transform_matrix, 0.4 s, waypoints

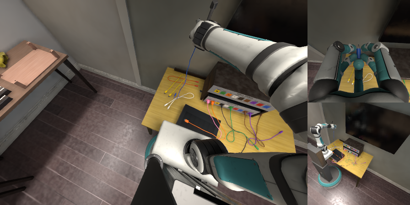R 600 188 1301, 88 5 -48, -35 -61 -71, 22, tips 0 -24 146, 23 -8 147, 6 10 144, 12 -17 93, -12 -3 144. Base. Camera -3 210 1637, 39 16 -91, 37 -93 0
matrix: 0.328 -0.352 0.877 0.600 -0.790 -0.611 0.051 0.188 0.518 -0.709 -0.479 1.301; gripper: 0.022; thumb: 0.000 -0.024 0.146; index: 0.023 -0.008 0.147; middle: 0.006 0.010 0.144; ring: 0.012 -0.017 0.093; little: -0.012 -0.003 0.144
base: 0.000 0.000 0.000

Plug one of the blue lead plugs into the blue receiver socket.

matrix: 0.310 -0.367 0.877 0.599 -0.797 -0.603 0.030 0.188 0.518 -0.708 -0.480 1.384; gripper: 0.007; middle: -0.001 0.004 0.138; ring: 0.012 -0.017 0.094; little: -0.004 0.003 0.139
